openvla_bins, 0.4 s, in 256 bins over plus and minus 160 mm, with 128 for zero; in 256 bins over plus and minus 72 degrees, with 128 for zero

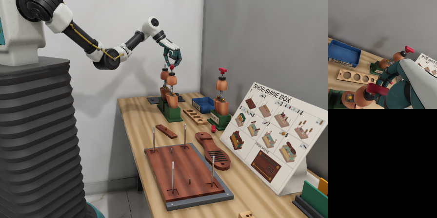R 43 -238 1398, 0 94 34, 99 4 -10, 16, tips 14 31 124, 24 59 125, 6 64 125, -10 41 57, -22 41 52. Base. Camera 536, -1 -94 -33

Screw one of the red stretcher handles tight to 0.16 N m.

128 128 128 128 193 151 2 128 128 128 128 128 128 128 128 128 127 129 128 128 128 128 128 128 128
